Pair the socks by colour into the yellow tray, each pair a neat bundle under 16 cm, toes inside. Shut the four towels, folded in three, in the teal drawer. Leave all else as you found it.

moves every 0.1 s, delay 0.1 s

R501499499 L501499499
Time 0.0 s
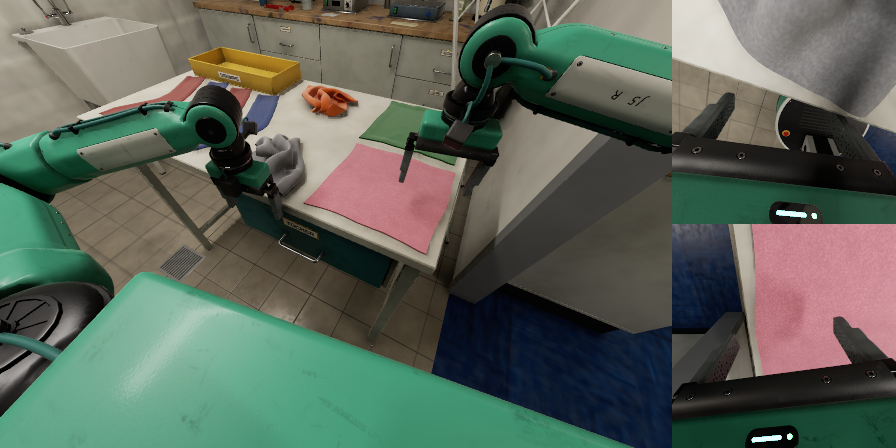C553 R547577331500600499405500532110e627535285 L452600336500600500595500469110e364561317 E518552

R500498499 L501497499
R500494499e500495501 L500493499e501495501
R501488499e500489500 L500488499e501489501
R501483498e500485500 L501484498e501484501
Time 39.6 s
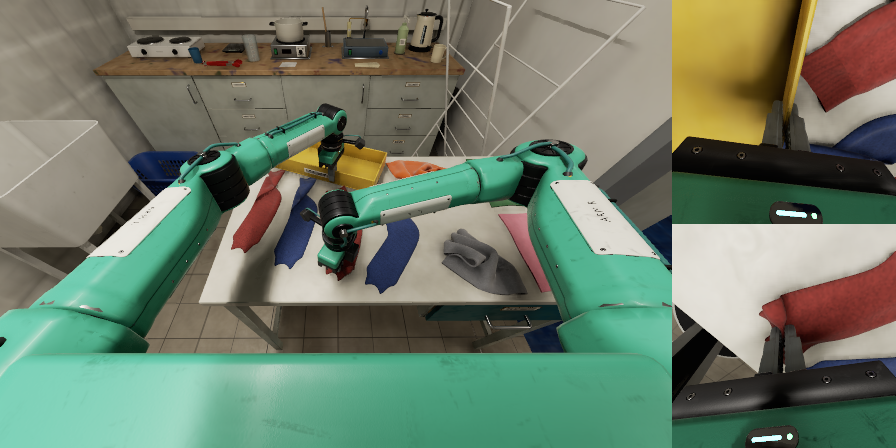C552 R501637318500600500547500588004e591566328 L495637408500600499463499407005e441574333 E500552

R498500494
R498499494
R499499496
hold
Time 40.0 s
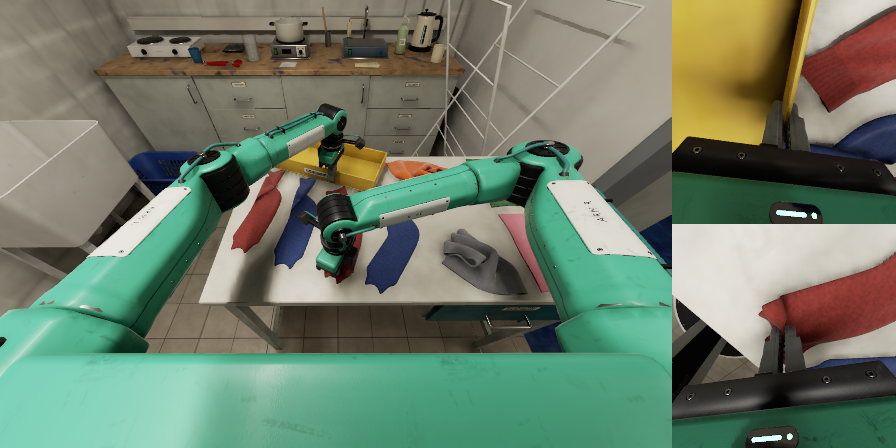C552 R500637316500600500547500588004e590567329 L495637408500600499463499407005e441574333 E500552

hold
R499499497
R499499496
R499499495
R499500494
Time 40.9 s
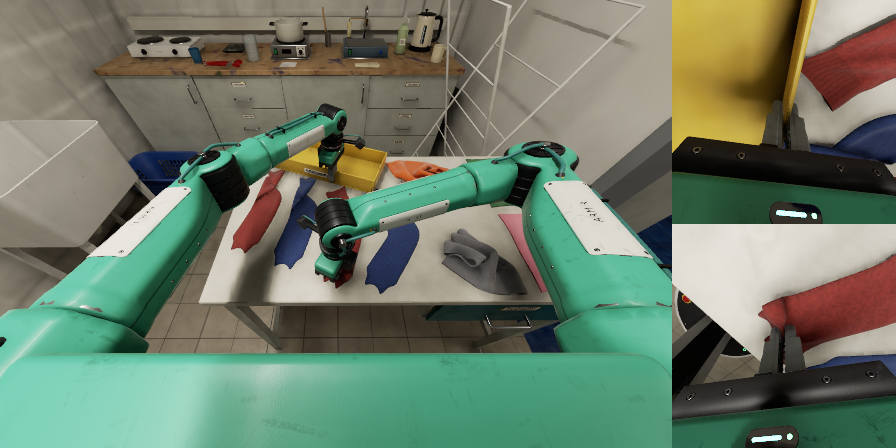C552 R500637313500600500547500588004e589567329 L495637408500600499463499407005e441574333 E500552

R499499493
R498499493
R498500493
R499500493
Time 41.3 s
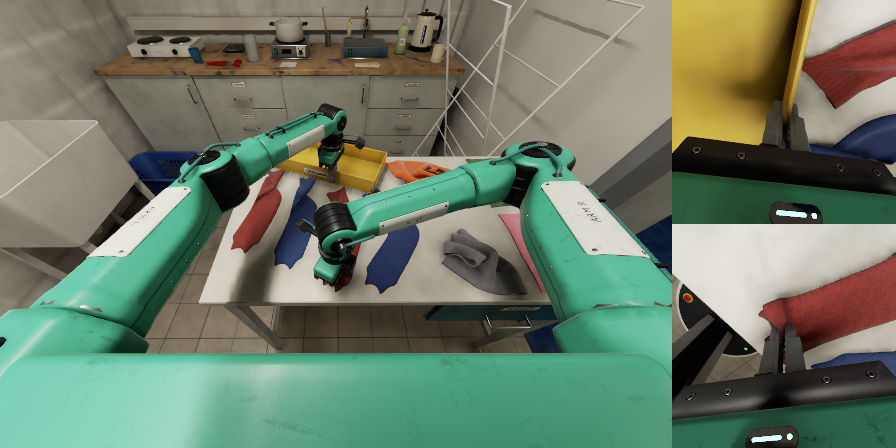C552 R499637310500600500547500588004e588568329 L495637408500600499463499407005e441574333 E500552

R499499493
R499499493
R498499493
R498499493
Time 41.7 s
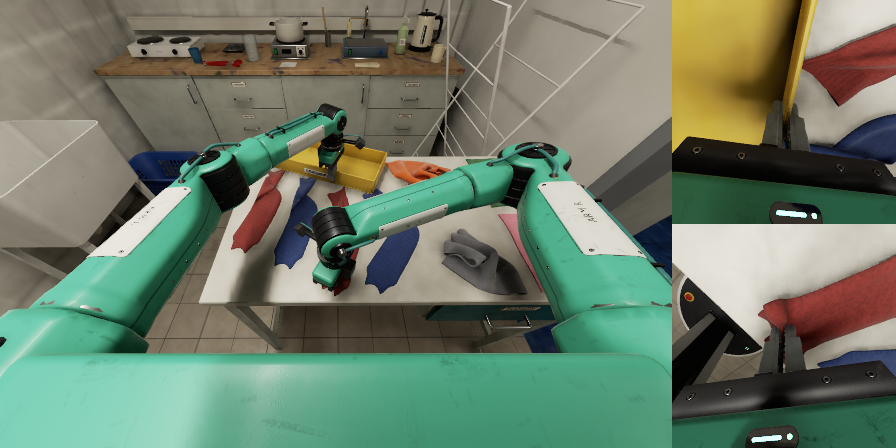C552 R499637308500600500547500588004e587568330 L495637408500600499463499407005e441574333 E500552

R499499493
R499500493
R499500493
R499499493
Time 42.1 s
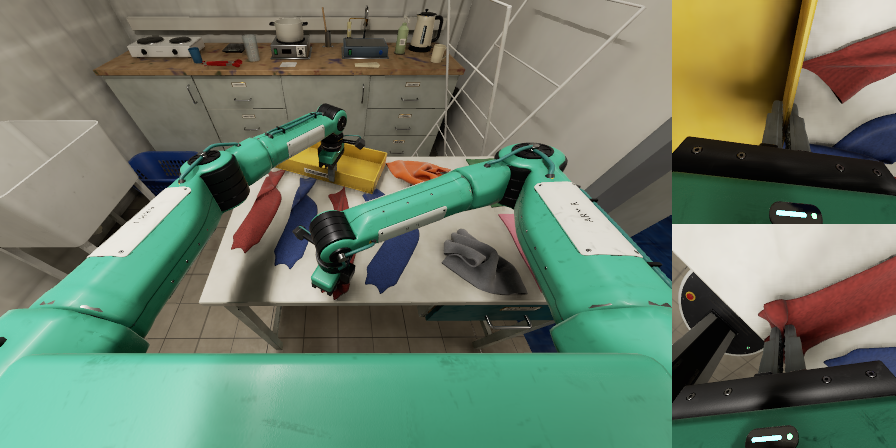C552 R498637306500600500547500588004e586569330 L495637408500600499462499407005e441574333 E500552

R499499493
R498499494 L500498500
R499500495
hold
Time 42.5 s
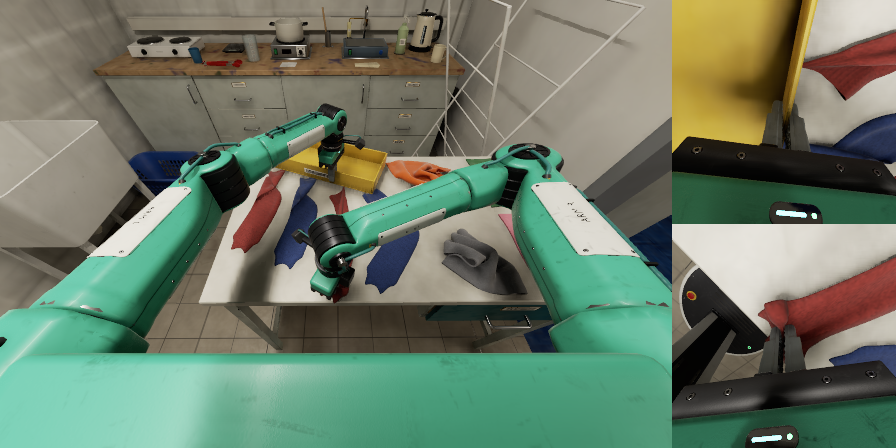C552 R498637304500600500547500588004e585569330 L495637408500600499462499407005e442574333 E500552

hold
R499499499
hold
hold
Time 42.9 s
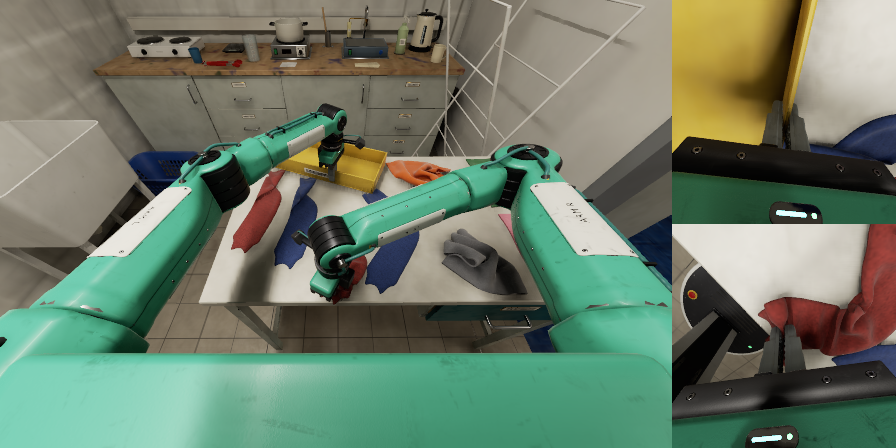C552 R498637303500600500547500588004e585569330 L495637408500600499463499407005e441574333 E500552

hold
hold
R500499499 L499498498501499500500
L499498498501497500500
L499498498501495500500
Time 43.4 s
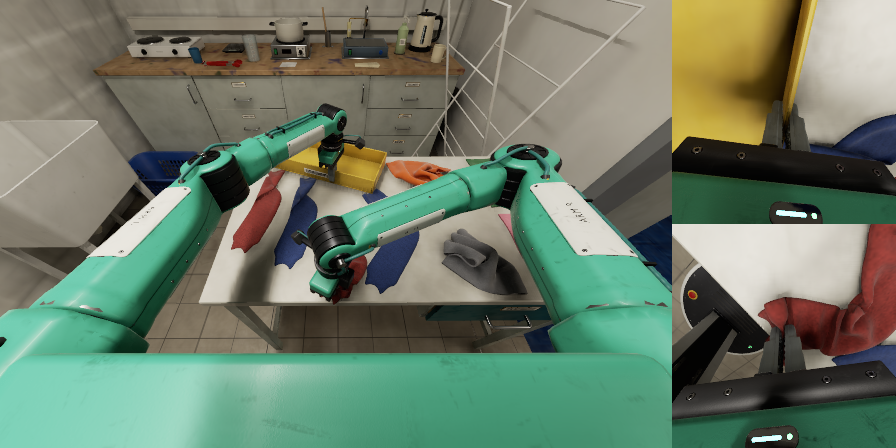C552 R498637303500600500547500588004e585569330 L495637408500600499465499406005e441574333 E500552

L499498498501495500500
L499498498501494500500
L498498498501494500500
L498498498501494500500
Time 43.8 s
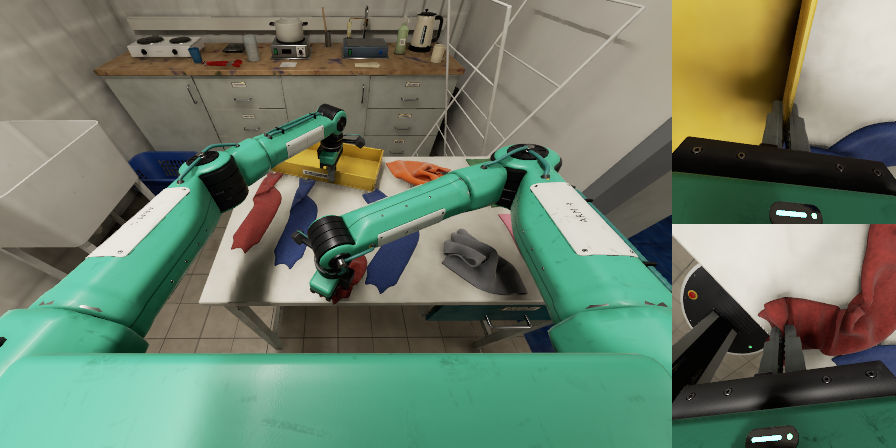C552 R498637303500600500547500588004e585569330 L495637408500600499473499404005e440574333 E500552

L499498497501494500500
L499498497501494500500
L499498498501494500500
L499497498501494500500
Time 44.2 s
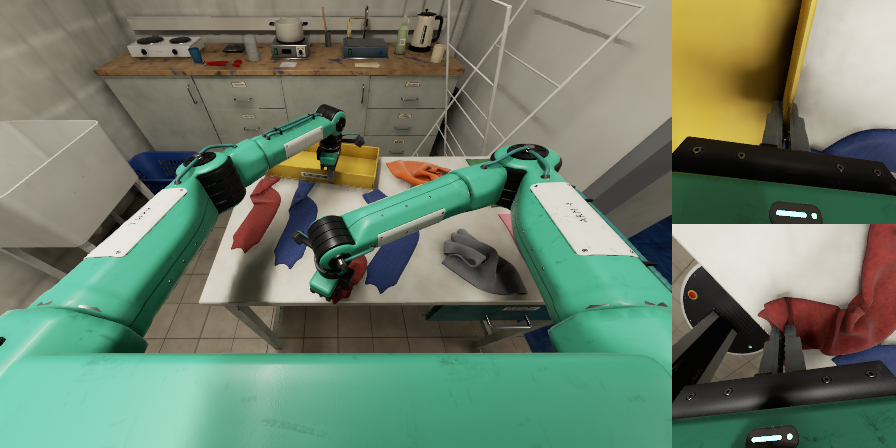C552 R498637303500600500547500588004e585569330 L494637407500600500483500401005e439575332 E500552

L499497497501494500500
L498498497501494500500
L499498498501494500500
L499498498501494500500
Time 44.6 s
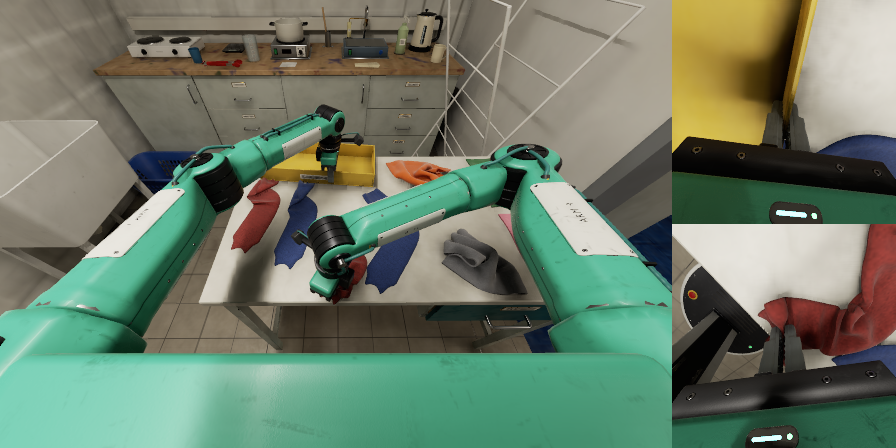C552 R498637303500600500547500588004e585569330 L494637407501600500493500400005e438575332 E500552

L499498498501495501500
L498498498501496501500
L499498498501496500500
hold
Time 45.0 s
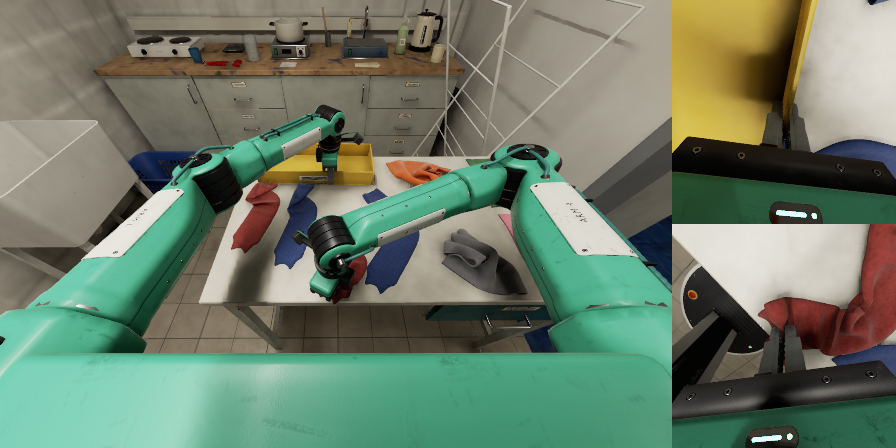C552 R498637303500600500547500588004e585569330 L493637406501600500500500400005e437575332 E500552

hold
hold
hold
L499497499501500500540
L499496499501500500540
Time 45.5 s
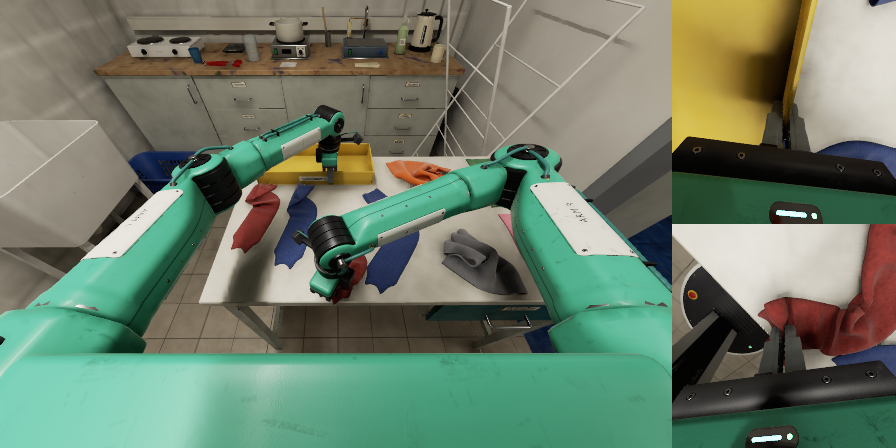C552 R498637303500600500547500588004e585569330 L493636406501600500500500400017e437575332 E500552

L500496499501500501533
L500495499
L500489499
L499483498e499489501
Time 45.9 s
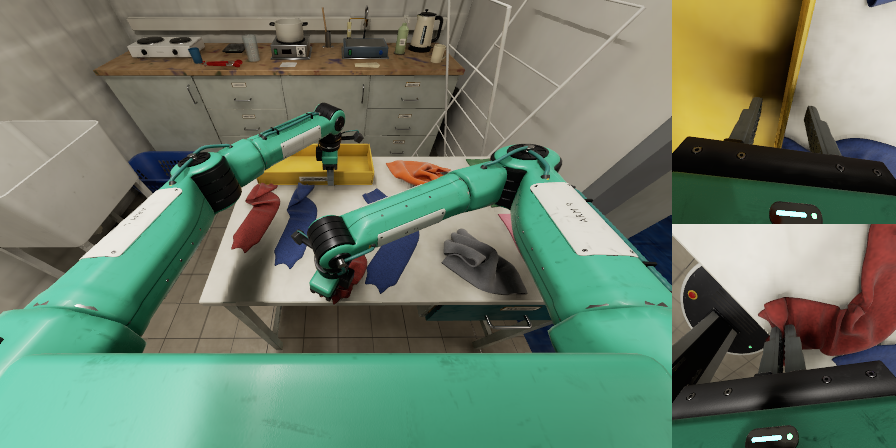C552 R498637303500600500547500588004e585569330 L493634406500600501500501400050e436574333 E500552

L499478498
L499475498
L495477493500501500500
L488480489
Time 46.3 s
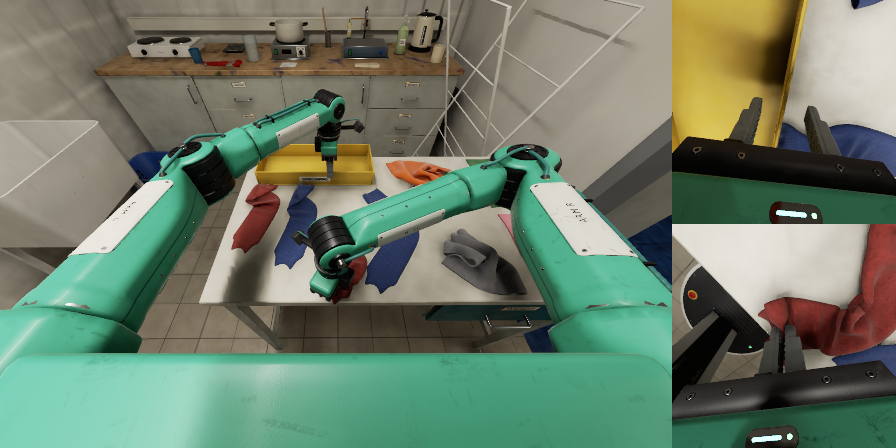C552 R498637303500600500547500588004e585569330 L492624405500600501500501400050e433569333 E500552

L476486482500503500500
L467492474500504500500
L463495471500504500500
L463495470499504500500e453501488
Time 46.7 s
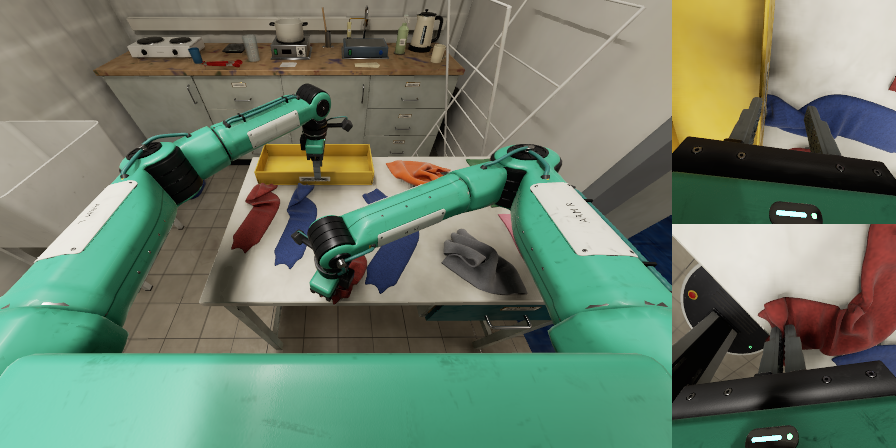C552 R498637303500600500547500588004e585569330 L480620396500600502495502400050e413569331 E500552

L463495470499505500500
L463495470499505500500
L463495470499505500500
L463496470499504500500
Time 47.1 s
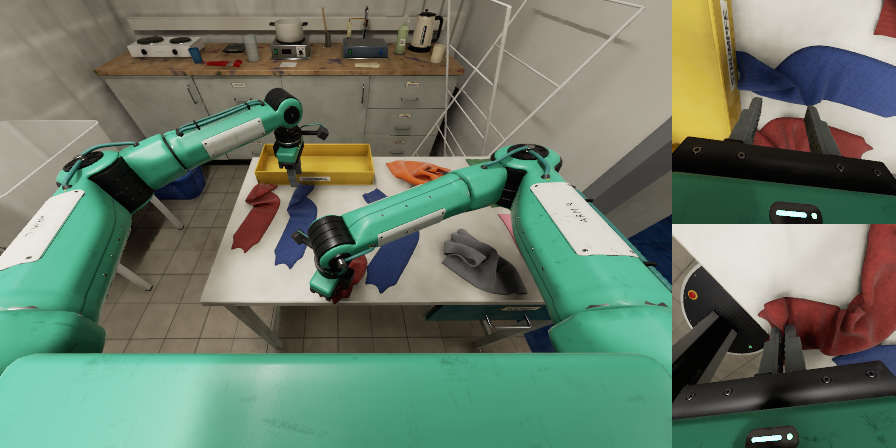C552 R498637303500600500547500588004e585569330 L463618383500600502487502401050e393569323 E500552

L464497470499504500500
L466499469500504501500
L470503469500504501500e468500477
L473507468499504500500e470501476
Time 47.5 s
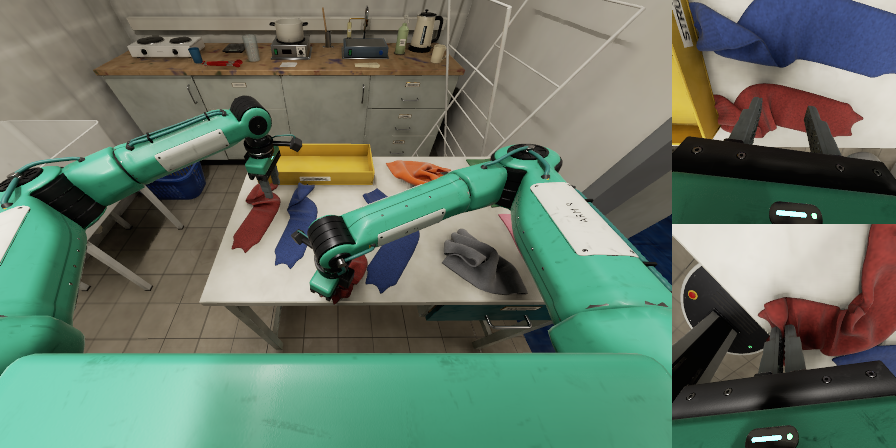C552 R498637303500600500547500588004e585569330 L448618369499600502481502402050e376570313 E500552

L475508468499503500500e473502476
L475509468499503500500
L475509468500503500500
L476508469500503500500
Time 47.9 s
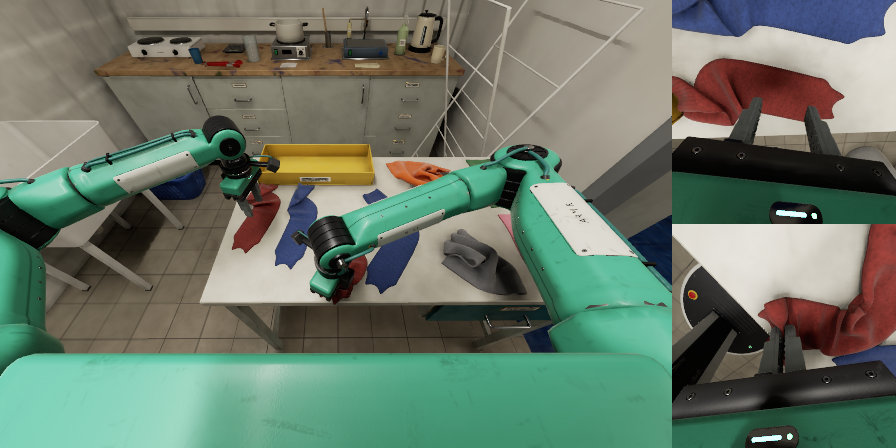C552 R498638303500600500547500588004e585570330 L437622355500600502477502403050e363571300 E500552

L480506474
L487504482499501500500
L494502491
hold
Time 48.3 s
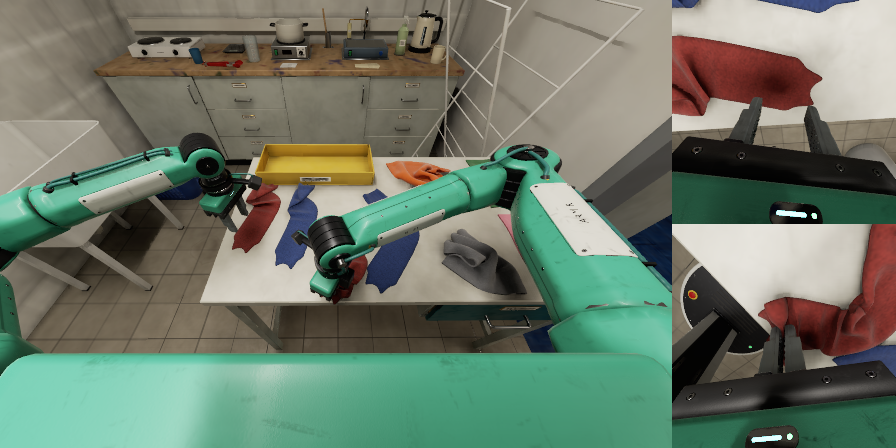C552 R498638304500600500547500588004e586570330 L430625348500600501474501403050e357571292 E500552

L501499499
hold
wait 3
L502499500
hold
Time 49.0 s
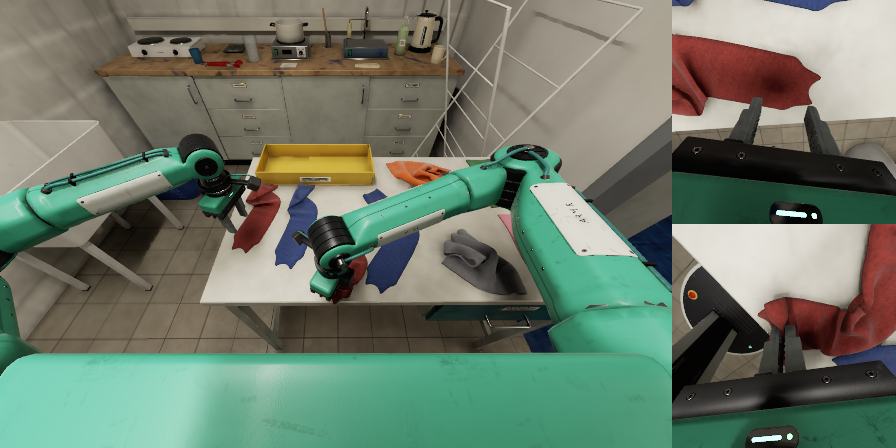C552 R498638304500600500547500588004e585570330 L430625347500600501474501403050e357571292 E500552

hold
hold
R502492503
R503484507
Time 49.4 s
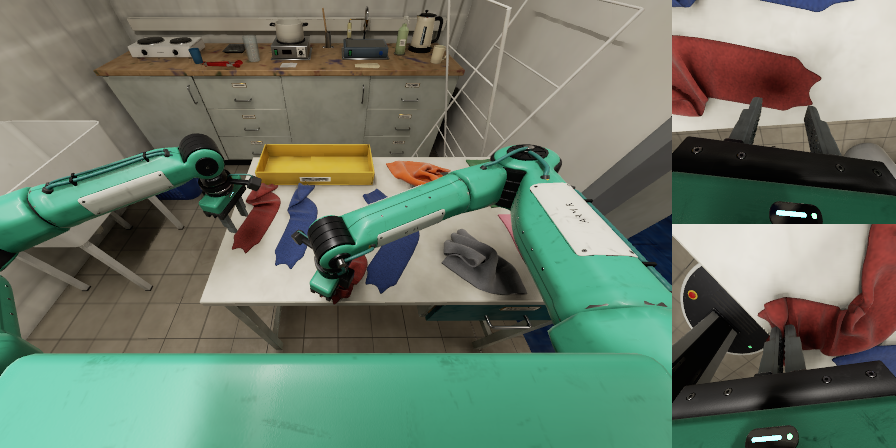C552 R498636304500600500547500588004e586569330 L430625348500600501474501403050e357571292 E500552

R504476511
R505470515
R505468516
R505467516e508476499
